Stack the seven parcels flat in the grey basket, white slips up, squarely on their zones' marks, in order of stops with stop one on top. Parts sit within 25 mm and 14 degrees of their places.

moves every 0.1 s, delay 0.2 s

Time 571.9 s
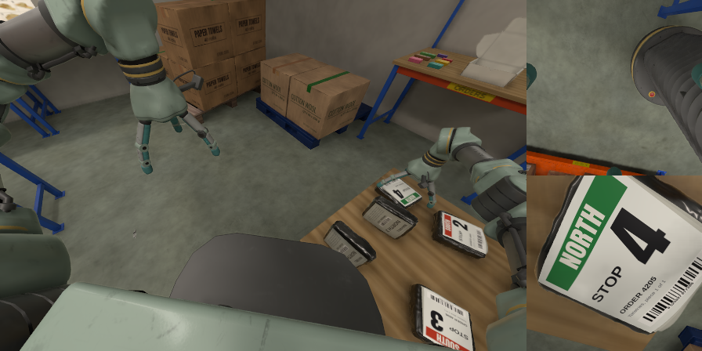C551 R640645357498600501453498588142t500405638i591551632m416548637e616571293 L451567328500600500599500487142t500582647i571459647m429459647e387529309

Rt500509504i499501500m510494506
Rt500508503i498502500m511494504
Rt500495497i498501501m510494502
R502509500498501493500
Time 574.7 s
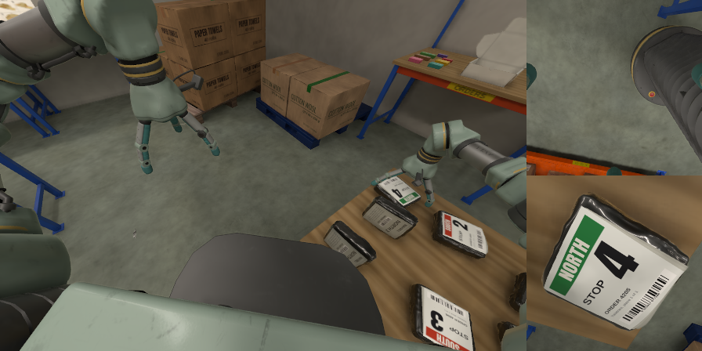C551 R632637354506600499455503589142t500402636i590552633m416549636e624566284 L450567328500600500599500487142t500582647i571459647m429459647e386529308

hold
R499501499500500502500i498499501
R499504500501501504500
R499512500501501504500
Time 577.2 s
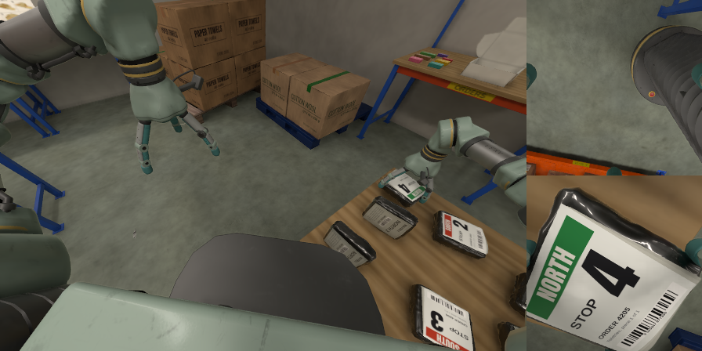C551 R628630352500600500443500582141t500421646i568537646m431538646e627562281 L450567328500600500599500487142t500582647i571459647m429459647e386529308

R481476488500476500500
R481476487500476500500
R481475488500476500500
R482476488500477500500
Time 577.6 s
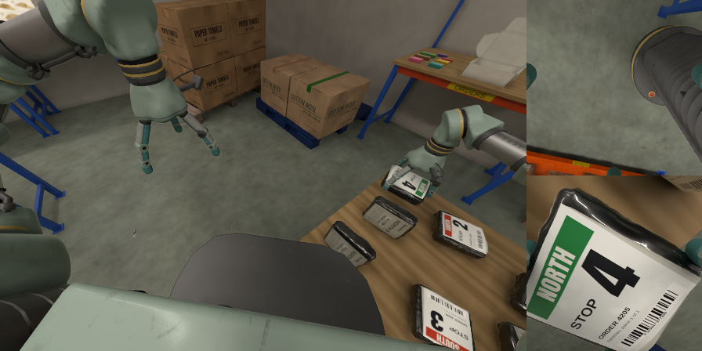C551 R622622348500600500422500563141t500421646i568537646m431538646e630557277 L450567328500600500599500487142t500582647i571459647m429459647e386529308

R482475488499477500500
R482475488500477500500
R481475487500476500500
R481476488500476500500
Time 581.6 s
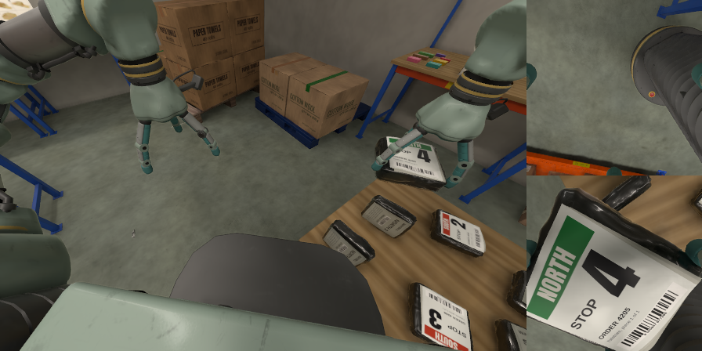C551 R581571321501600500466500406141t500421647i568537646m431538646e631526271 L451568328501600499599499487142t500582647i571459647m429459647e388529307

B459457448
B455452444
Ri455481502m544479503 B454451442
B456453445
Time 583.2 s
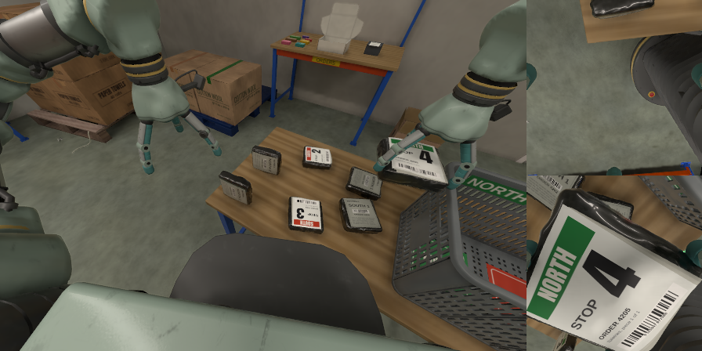C551 R582571321500600500466500406141t500421647i567538646m430539646e626527274 L451567328500600500599500487142t500582647i571459647m429459647e382528308

B487441448
B488449454
B491459463
B494471475
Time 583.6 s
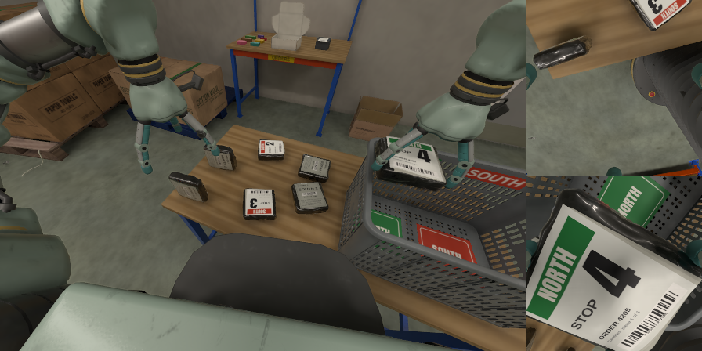C551 R581571321500600500466500406141t500421647i567538646m430539646e628526272 L450567328500600500599500487142t500582647i571459647m429459647e385529308

B497485487
hold
Rt499529504m545480503
hold
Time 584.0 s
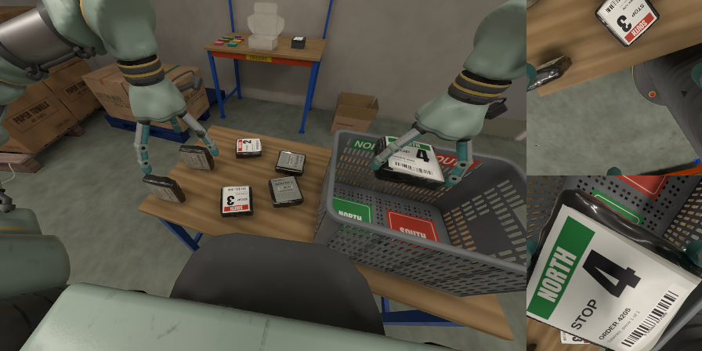C551 R580571322500600500466500406141t500421647i567538646m430539646e627526273 L449567328500600500599500487142t500582647i571459647m429459647e384529308

hold
hold
hold
hold
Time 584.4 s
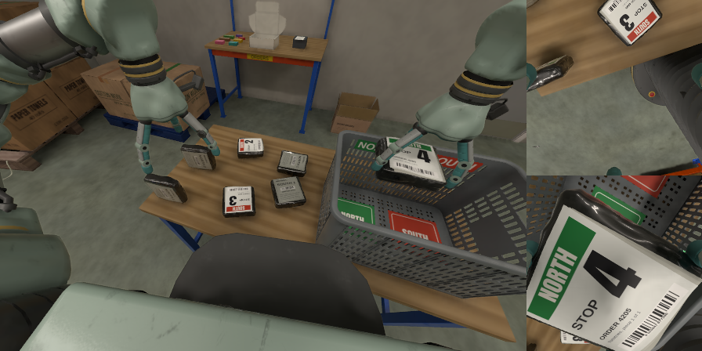C551 R581571321500600500466500406141t500422647i567538646m431540646e630526272 L451567328500600500599500487142t500582647i571459647m429459647e387529308

hold
hold
Lt500501500i501500500m499500500
Lt500507497i506496497m494496497
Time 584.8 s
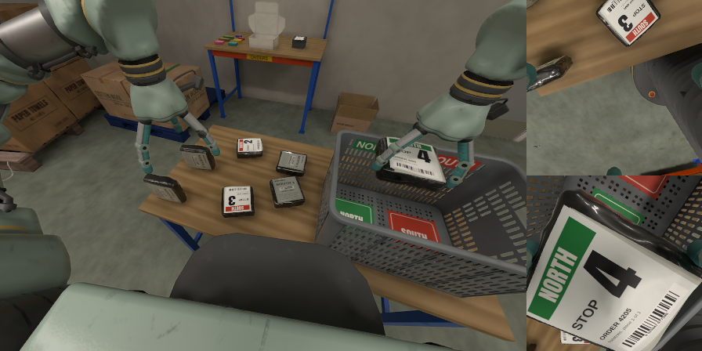C551 R581571321500600500466500406141t500422647i567538646m431540646e630526272 L451567328500600500599500487142t500582647i571459647m429459647e386529308

Lt500516490i515492491m485491491
Lt500523484i520488485m480488485
Lt500519484i518490485m482490485
Lt500511490
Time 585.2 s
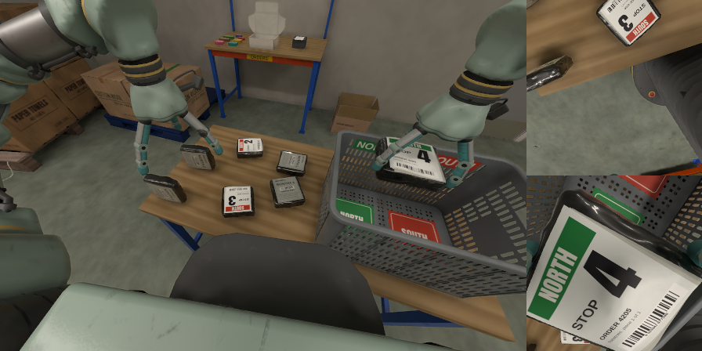C551 R581571321500600500466500406141t500422647i567538646m431540646e629526272 L451567328500600500599500487142t500598637i584452639m416451639e386529308

hold
hold
Li501499499
R499500500 L498500499500499500500t500493506i493504505m507504505
R498506504500499500500 L495502500500496500500t500488510i488506509m512507509
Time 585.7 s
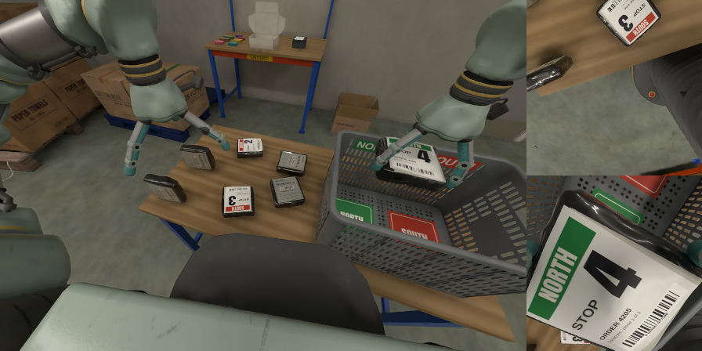C551 R581571321500600500466500406141t500422647i567538646m431540646e630526272 L451567328500600500599500487142t500609628i595446629m405445629e386529308

R497517507500498500500 L490506502500491500500t500489509i489506509m511506509
R497534507 L484511505500485500500t500487510i491505507m510506508
R498549504500498500500 L479515507500481500500t500487508i491505506m510506507
R499558501 L476516508500478500500t500487508i487508508m513508508
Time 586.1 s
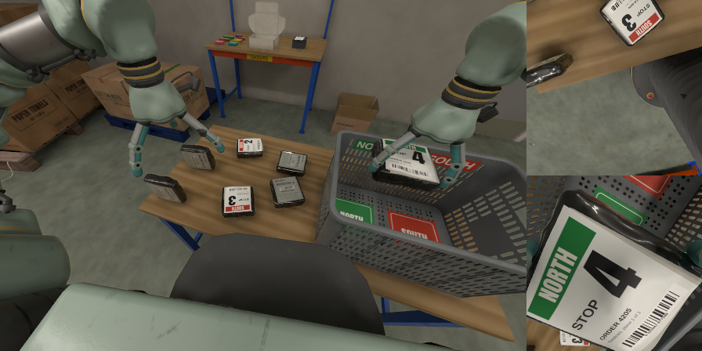C551 R580579324500600500468500405141t500422647i567538646m431540646e629529274 L447570329500600500600500499142t500593640i582453639m418453640e384531307

R500560500 L475517508500477500500t500490505i488507506m512507506
R500560499 L474517508501476500500t500493503i490506504m510505504
R500560498 L474517508501477500500t500494501i491505502m509505502
R500561498t499528504i454480502 L474517509501477500500t500495500i488507501m511506501
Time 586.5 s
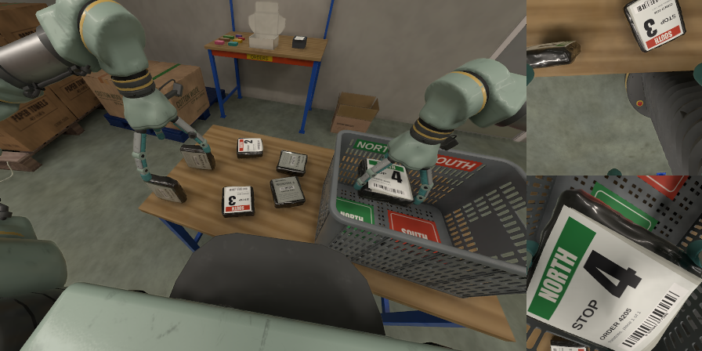C551 R580598324500600500468500405141t500422647i568538646m431540646e631541275 L439575332500600499597500523142t500581647i569460646m431460646e378536302

R500560499 L475517509500477500500t500495500i490506500m510506500
R500559499 L475517509500477501500t500492500i491506500m509505500
R500553499 L476517508500477501500t500491500i492505500m508505500
R500541499t499528504 L475517508500477501500t500491500i496502500m503502500
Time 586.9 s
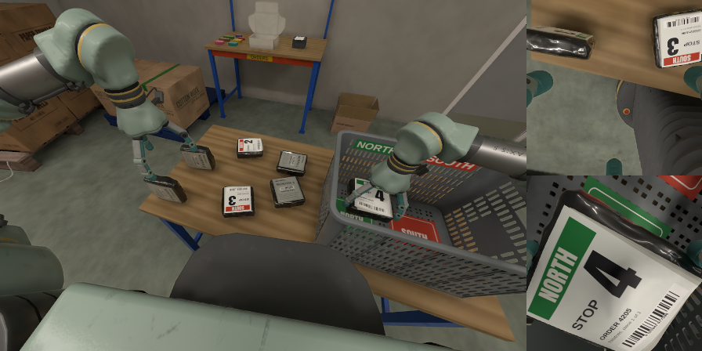C551 R580620324500600500468500405141t500422647i567539646m431540646e631553276 L430582336500600500587500550120t500573647i557467647m443467647e373541298

R500527499t499528504 L475517508500477500500t500492500i497502500m503502500
Rt499527504 L474517508500477500500m501500500
R500503499t499527504 L475517508501477500500t500494501i486508500m513508500
Rt499527504 L475517508501477500500t500498500i499500500m501501500
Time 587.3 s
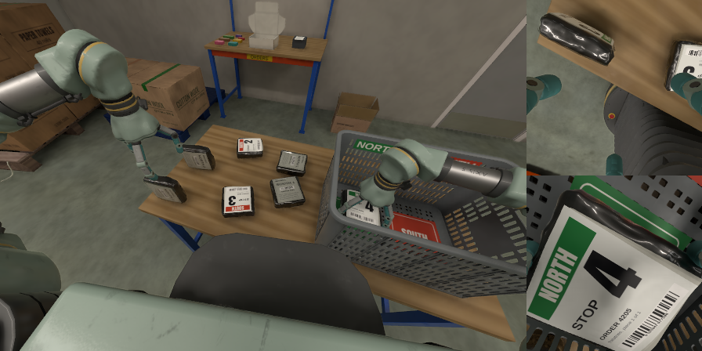C551 R580633324500600500469500405141t500422647i567539646m431540646e631560276 L421588339500600499569500572106t500562647i552470647m448470647e370545293

Rt499527504 L476517508501477500500t500497500i496502500m504502500
Rt499527504 L475518508500477500500t500499499i506496500m495497500
Rt499527504 L476522508500477500500t500500499m497498499
Rt499527504 L477529508500478500500
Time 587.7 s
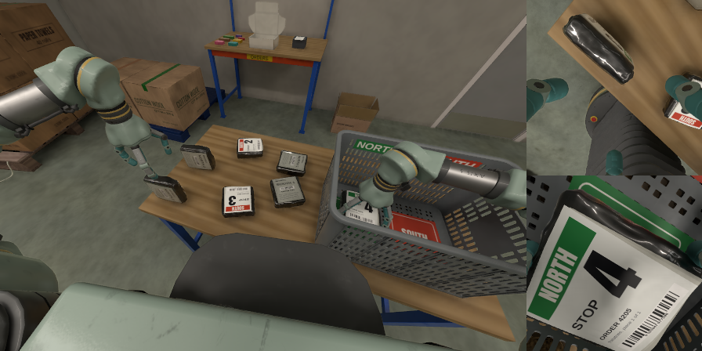C551 R580633324500600500468500405141t500422647i567539646m431540646e631560276 L411596342500600500543500590098t500558647i549472647m451472647e367548289

Rt499527504 L481534506500482500500
Rt499527504 L489533503
Rt499527504 L495525501501496501500
Rt499527504 L500514499
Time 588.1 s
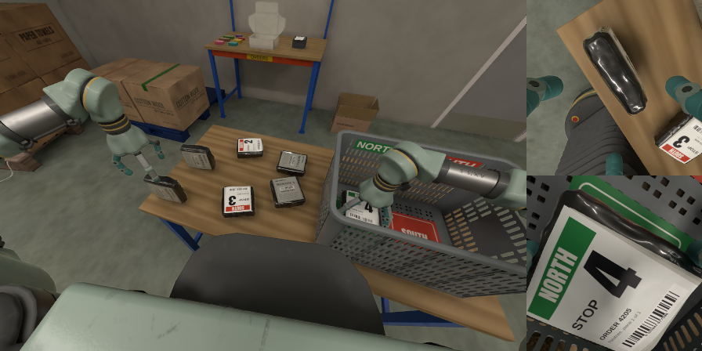C551 R581633324500600500468500405141t500422647i567539646m431540646e631560276 L406606345501600499525500597102t500559647i551470647m449471646e366553287

Rt499527504m545480503
Rt499527504i455480502
Rt499527504
Rt499527504m546479503
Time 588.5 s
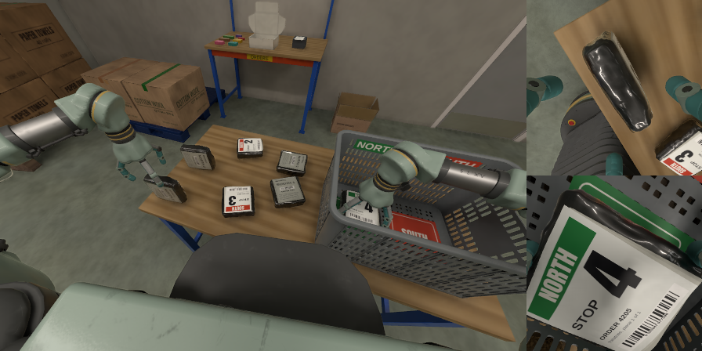C551 R581633324500600500468500405141t500422647i567539646m431540646e631560276 L405610345500600500524500597102t500559647i551470647m449471646e366554286

Rt499527504
Rt499527504
R501498499t499527504 L501497499
Rt499527504m545480503
Rt499527504
Rt499527504m546480503
Rt499527504
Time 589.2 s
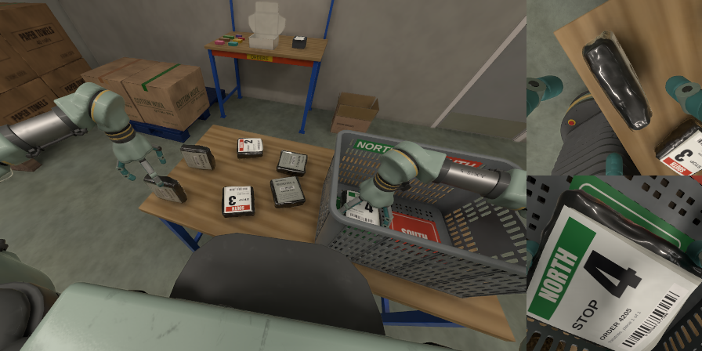C551 R581633324500600500468500405141t500422647i567539646m431540646e631560276 L406610345500600500524500597102t500559647i551470647m449471646e366554286

Rt499527504
Rt499527504
R500502499t499527504 L501503498
R500508499t499527504 L501509498
R499517499500501499500t498527504 L501522498500501499500
R499522499t498527504 L501532499
R499522499t498527504 L501535499
R500517499t498527504 L501530499t500496500i499501499m503501500
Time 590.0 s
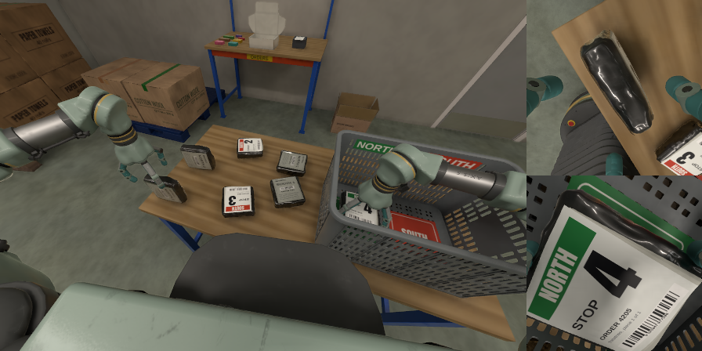C551 R580638324501600500468500405141t500422647i567539646m431540646e630563277 L406617345500600500525500597102t500559647i551470647m449471646e365556286

R500510499t498527504 L500521499500500500500t500487500i492505499m510506500
R500506499t499523504i462482504m538482505 L500513498t500487500i490506500m511506500
Rt499509503i484493504m516493505 L500506499t500492500i489506500m511506500
R500500498t500499500i501500500m499500500 L500502499t500495500i489506500m510506500
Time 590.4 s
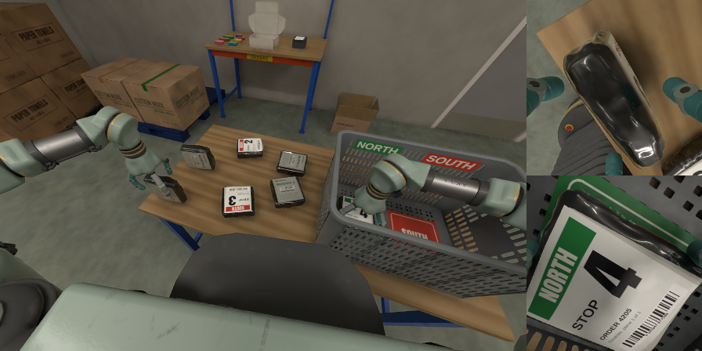C551 R580643324501600500468500405141t500422647i567539646m431540646e629566277 L406625345501600500525500597088t500551647i547473646m455474646e366560286

Rt500498500i501501500m499501500 Lt500489500i490506500m510506500
R501499499t500498500i502501500m498501500 Lt500489500i490506500m510506500
R501499499t500497500i502502501m498502500 Lt500488500i490506500m510506500
Rt500491496i508505496m493504496 Lt500501500i490506500m509505500
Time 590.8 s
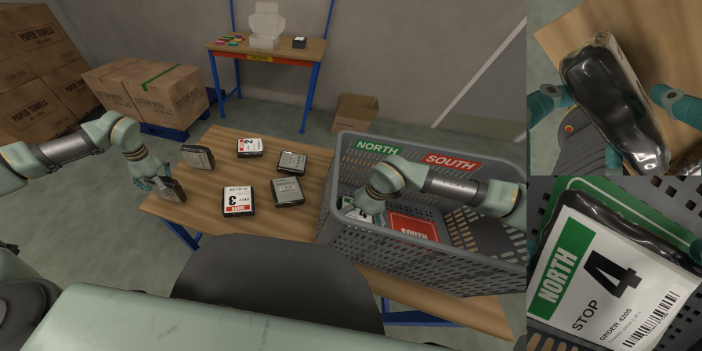C551 R580643324501600500468501405142t500419646i571540646m428541645e629566277 L406627345501600500525500597062t500540647i534480647m467481647e366560287

Rt500491495m493504496 Lt500491497i491506496m510506496
Rm496503497 Lt500479492i480512490m521514489
Ri502502498m499501499 Lt500468487i472517483m529519482
Lt500469487i475517485m526520483
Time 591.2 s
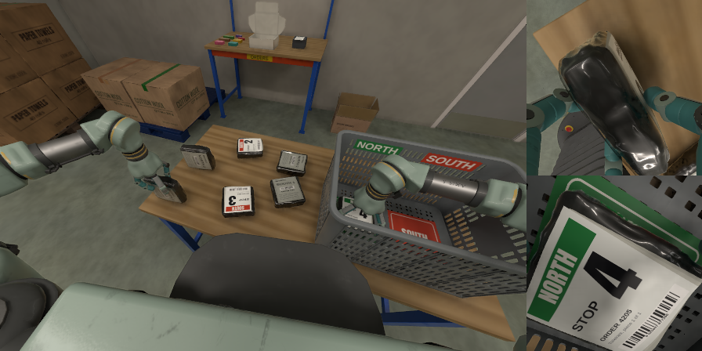C551 R581643324501600500468500405142t500410643i577544643m421545642e629566277 L406627345501600500525500597049t500537647i526484646m474484646e366560286

Lt500468486i479518487m525522484
Li482518489m523523485
Lt500469488i483519489m522524485
hold
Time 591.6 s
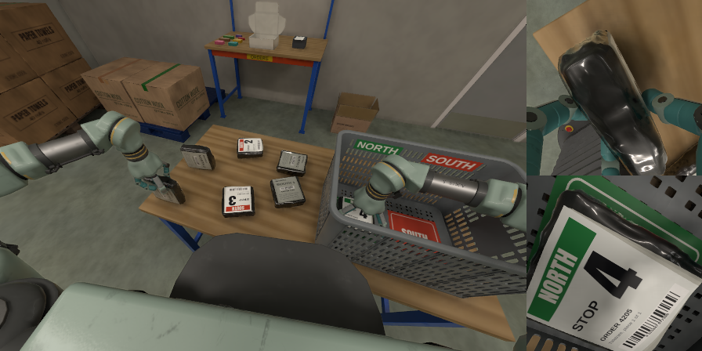C551 R581643324501600500468500405142t500409642i579545641m421546642e629566277 L406627345501600500525500597042t500536646i519485643m479483644e366560286

Lm521525485
Li484519489m521525484
hold
L501497499t500468487i486519490m520525485
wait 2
R500489499 L501488499i487519491m519526485
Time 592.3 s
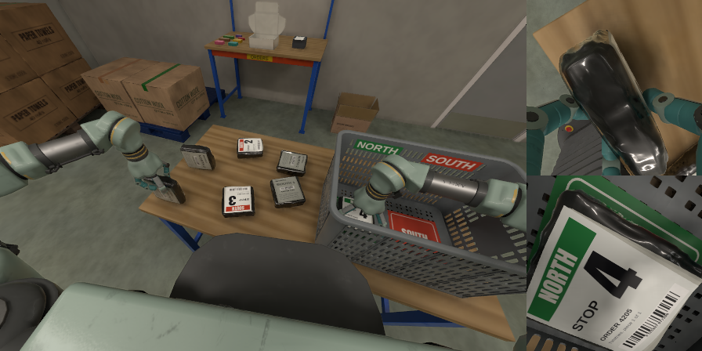C551 R581643324501600500468500405142t500409642i579545641m421546642e629566277 L406627345501600500525500597042t500536646i519486644m479484645e366560286

R500478499 L502478499
R500458499e503475501 L510463500502503497500i488520491m518527485
R501444499 L520454501504507494500
R501433499 L533453503506511489500
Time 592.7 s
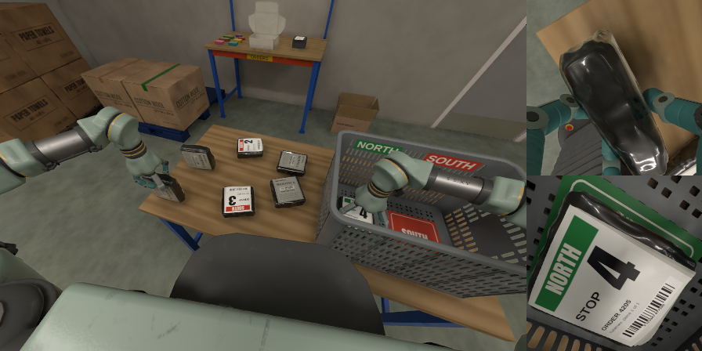C551 R580637324501600500468500405142t500409642i579546641m421546642e630562277 L407621345501600500526500597042t500537646i519486644m479484645e366558286

R501431499 L540459504507513487500i489519491m517527485
R500431499 L546467505508514485500
R500430500t500497498i503501498m498501498 L547470506510514485500i490520491m516528485
R500430499t500493495i506503495m494503495 L547472506511514485500t500467486i491520492
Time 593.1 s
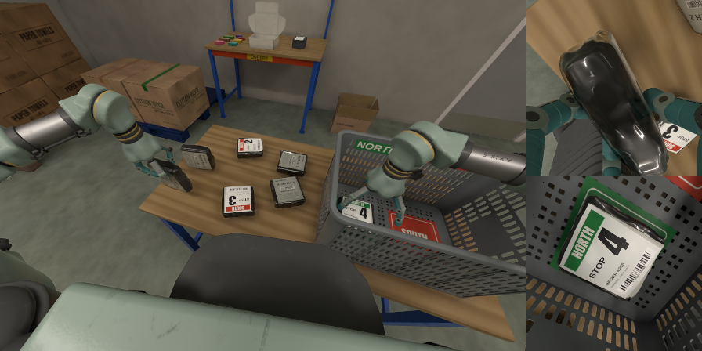C551 R581614325501600501468501405142t500409642i579546641m421546642e632549276 L420607347516598507539487591042t500537647i519486644m479485645e366555288

R498430500500501501500i506503495 L546472506511514486500
R493432503500503502500 L546472505512514486500
R486434509500506503500 L546472505512513486500i492520492m516528486
R477439516500510504500 L547473505513513486500
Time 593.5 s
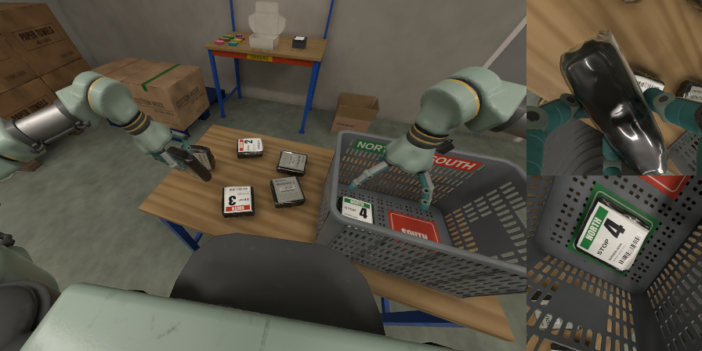C551 R580589325500600501466500406142t500402637i584548637m416548637e630537276 L437597350534593515550468581042t500537647i520486644m479485645e368556291

R467446522500513505500 L546473506513513487500i493521492m515527486
R459455527500517507500 L546473506515513487500
R454461530499519508500 L546472506515512487500
R452466532499521509500 L546472505516511487500i494522492e511506514
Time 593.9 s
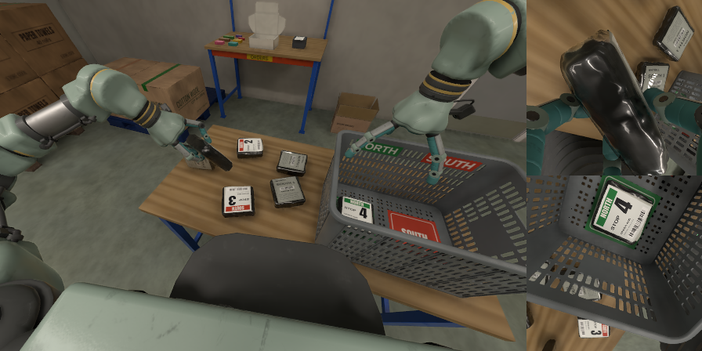C551 R569570332494600501453498412142t500402636i585549636m415549637e622527284 L454588352551583523555448565042t500537647i520487644m479485645e372558295

R450467533499521509500 L547472505516511487500
R450468533499521510500 L546472506517510488500
R451468533498521510500 L547473505517510488500
R451468533497521510500 L547473505518509488500
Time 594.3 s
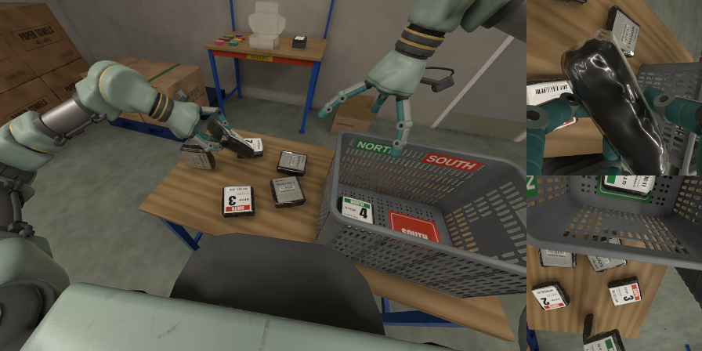C551 R549557345482598502431489429142t500402636i585549636m415549637e608522295 L473577355568567530553427543042t500537647i520487644m479485645e376560301

R451468532497521509500 L547473505518509488500
R451468532497520509500 L547473506518508489500
R453469530497519509500 L546473506519507489500
R462475525497516508500 L546474505519506489500
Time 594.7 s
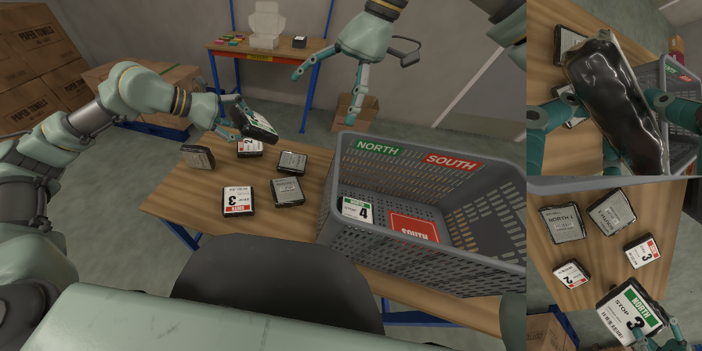C551 R531546357472596503417477449142t500402636i585549636m415549637e592518304 L489568358579550535546414521042t500537647i520487644m479485645e383564308

R473482518498511506500 L545475504518505489500
R486489509499506504500 L537479503515504491500
L528484502511503494500
L515491501507502497500
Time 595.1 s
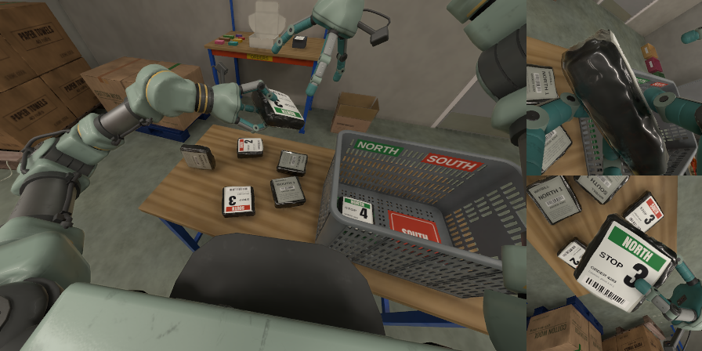C551 R522540363466594504413470461142t500402636i585549636m415549637e578515308 L504560360586533538536407499042t500537647i520487644m479485645e393569314

hold
hold
hold
L500498498
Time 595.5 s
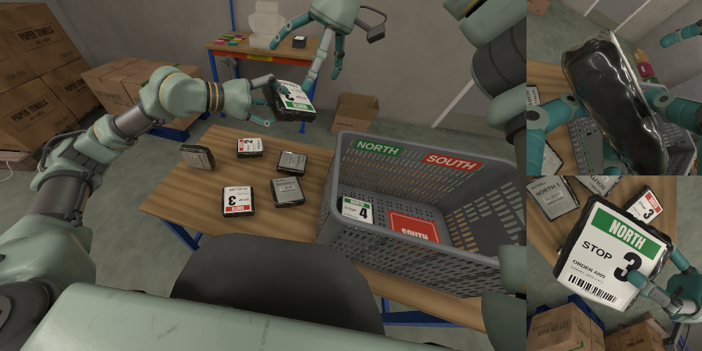C551 R521539363465594504413470461142t500402636i585549636m415549637e578515308 L507558361587530538534406495042t500537647i520487644m479485645e395570316

hold
Lt500466485i495521493
R502499497 L501499497
hold
hold
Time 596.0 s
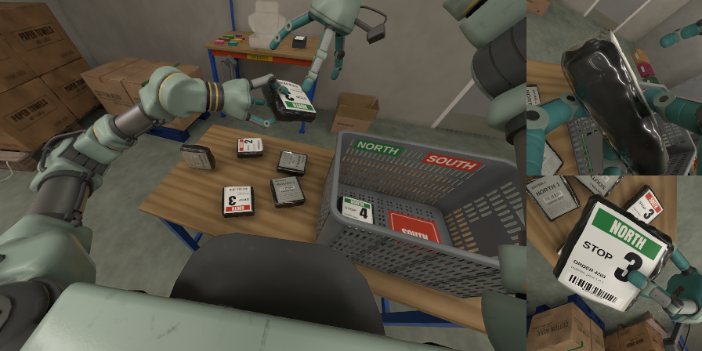C551 R522540363466594504413470461142t500402636i585549636m415549637e578515308 L507558360587530538534406495042t500537646i520487644m479485645e395570316

hold
R499505498502501501500
R496513499503501503500
R491526499504501504500
R487535501504500505500 L501498499
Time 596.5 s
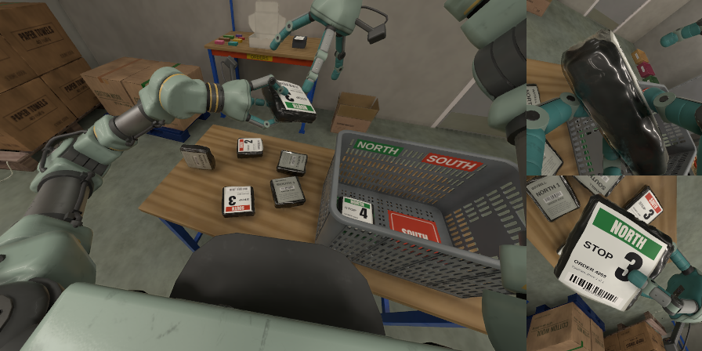C551 R521540363465594505413470461142t500402636i585549636m415549637e580517308 L507559360587530538534406495042t500537646i520487644m479485645e395570316

R486536501
R488530501t500506504i496498503m504498503
R491520500t500513509i490494508m511494508
R494512499t500513508i490494508m511494508
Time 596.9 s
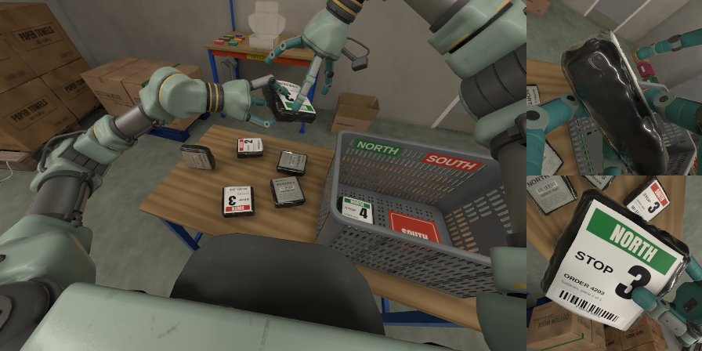C551 R516553364461591509414467460142t500403637i584548637m416548637e583527311 L507559360587530538534406495042t500537646i520487644m479485645e395570316

R497505499t500511506i490494507m510494507
Rt500509503i489494505m510494504
Rt500506501i499500500m500501500
Rt500505500i501501499m499501499
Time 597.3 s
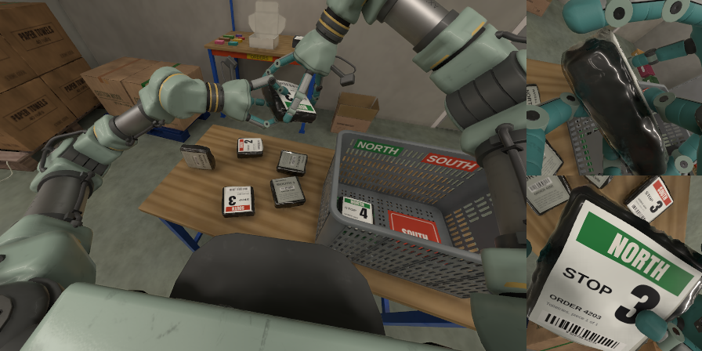C551 R515557364460591509415467460142t500419647i575542644m426542645e583530312 L507559360587530538534406495042t500537646i521487645m479485645e395570316

Rt500504499m498502499
R501499498t500502501i494497503m506497503
Rt500508504i477487508m522488508
Rt500521505i462478508m538479507
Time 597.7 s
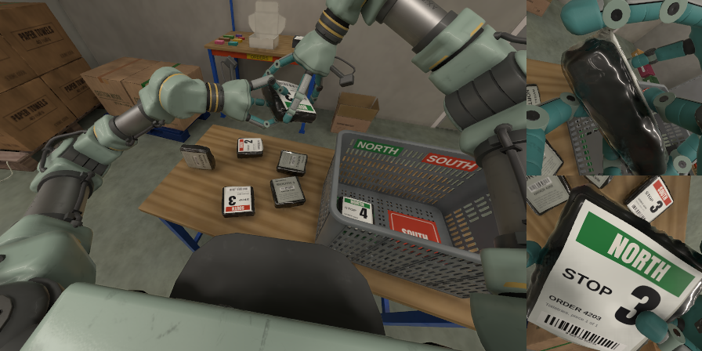C551 R515557365461591509414467460142t500423646i576543643m425543644e583530312 L507559360587530538534406495042t500537646i521487645m479485645e395570316

Rt500527504i458477506m542477506
Rt500527504m541480506 Lt499473490i494514495m515519490
Rt500527504 L500498498t500491498i498505499m505506498
Ri459480506 L499497498t500501500i501500500m499500500
Lt500502500i502500500m498500500
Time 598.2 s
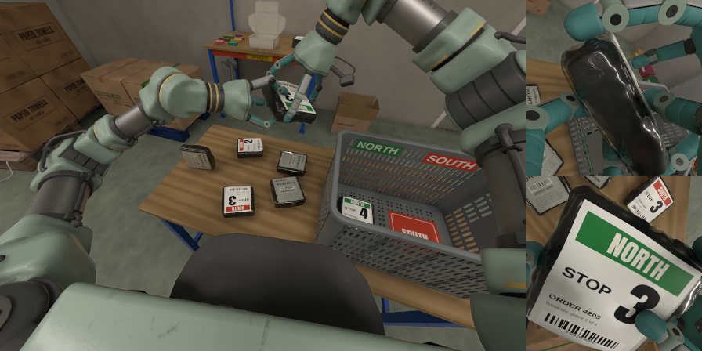C551 R515557364461591509414467460142t500424648i573539645m429539646e583530312 L507559360587530539534406495044t500538647i521486645m479483645e395570316

Lt500503500i503499500m497500500
L500498498t500504500i504499500m497500500
R502499499 L499498497t500511500i519492501m483494501
R509501501 L494497495t500515500i528487501m474490500
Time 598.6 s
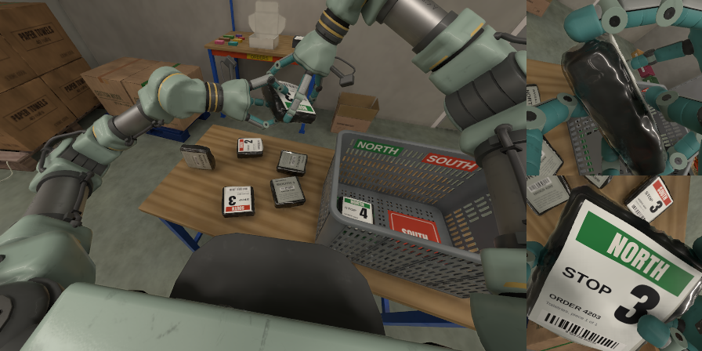C551 R515557364460591509415467460142t500424648i573539645m429539646e583530312 L506558360587530539534406495050t500541647i523484645m476481645e395570316

R517503502501498499500 L485495492499500500500t500510500m473490499
R526505498503493498500 L470495490496499502500t500503500i510495500m488495500
R530506492505486496500 L457496491492498504500i501500500m499500501
R530505486507482494500 L453502497487496507500i498501500m504502501
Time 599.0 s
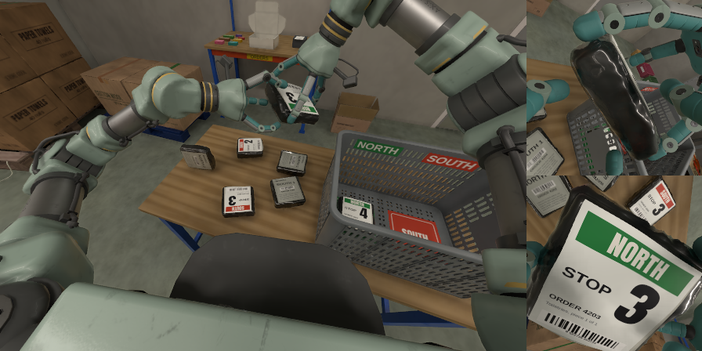C551 R519559365461592509415468457142t500424648i573539645m429539646e586531311 L501557358587530538534406496095t500554647i548472646m450472646e391569313

R528504483507480493500i459479506m541482506 L458509504483495508500t500505500i503498501m499498501
R526503482507480493500 L465515510481494509500t500506500i504498500
R525504482506479493500 L469518513481493510500m497498500
R525504482505479494500 L470519514481492511500
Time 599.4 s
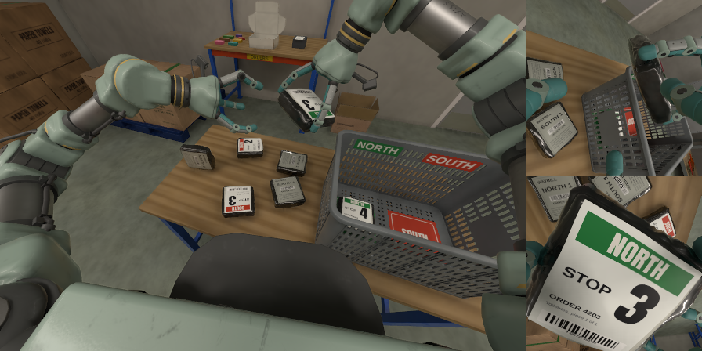C551 R530561361466594508426479437142t500424648i573539645m429539646e595530307 L486560359582544536542410515098t500557647i550471647m451471647e382563307

R525503482505479494500 L470518514482491511500
R525503482505479494500 L470518514482490511500
R525503481505479494500 L470518514483490511500
R525503481505479494500 L470518514483489511500
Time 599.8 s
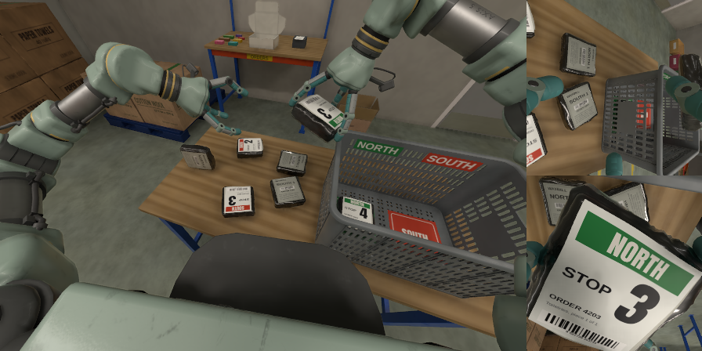C551 R538563355471596507443489418142t500424648i573539645m429539646e602529302 L474568364572562532549422539102t500559647i551471646m449471647e381559306

R525503482504479494500 L471518514483489511500
R525503482504478494500 L471519514484488512500
R524504482504478494500 L471518514485488512500
R524504481504478494500 L470519514486487512500
